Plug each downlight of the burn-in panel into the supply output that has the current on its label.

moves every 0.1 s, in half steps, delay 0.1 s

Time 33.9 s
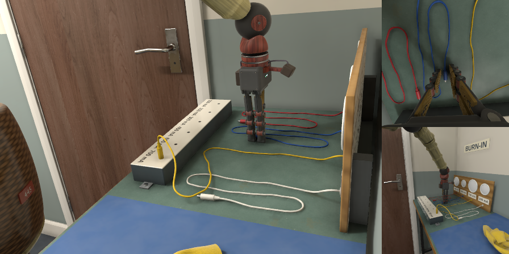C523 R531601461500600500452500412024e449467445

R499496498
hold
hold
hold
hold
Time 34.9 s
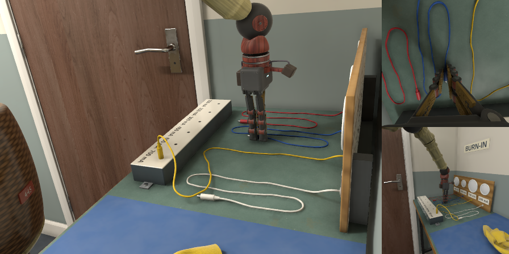C523 R532601461500600500452500412010e449467445

R496454498492498488500
R494436499491498482500
R494416499488496477500
R494406499484494472500
R495402503482492469500
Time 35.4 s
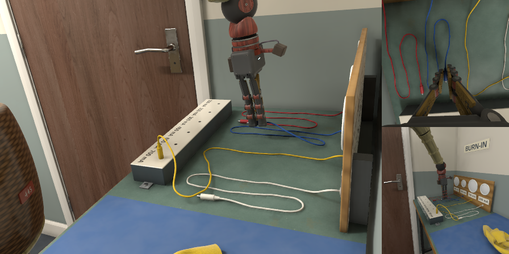C523 R531589461512599494454500411010e441454447

R492408505482490469500
R486426516484490468500
R481444529485492465500
R471466544485492465500
R467482557485492465500
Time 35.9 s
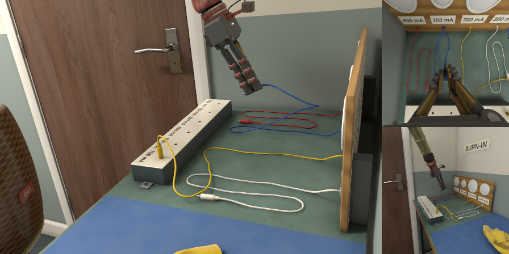C523 R529568465542589482461500408010e424436452

R463492561486494464500
R464494563488494463500
R464492563488492463500
R462494563488492463500
R463494564490492462500
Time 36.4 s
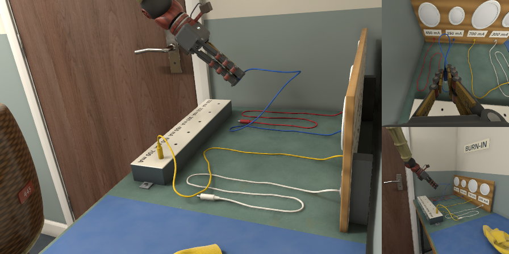C523 R519567481569569476467499405010e413438464

R463496564491492463500
R463496564491492463500
R463496561490494462500
R466504555490494462500
R471514547491494463500
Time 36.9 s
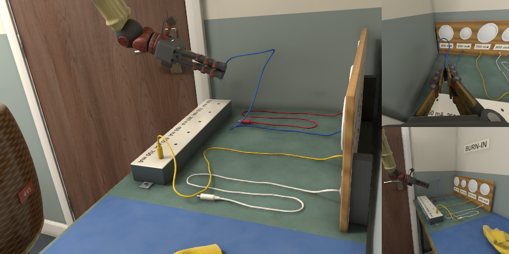C523 R510566498589540476474500404010e407449478

R478530533491496463500
R484542520491498463500
R490550506492498469500
R496548500494500475500
R498536494496500483500
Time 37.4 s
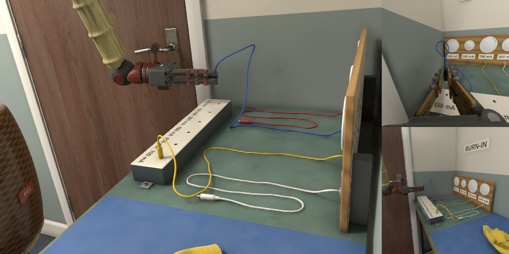C523 R505575507597508477477500403010e409472492

R497524495499500491500
R497512495
R498508497
R499504498
R499502498
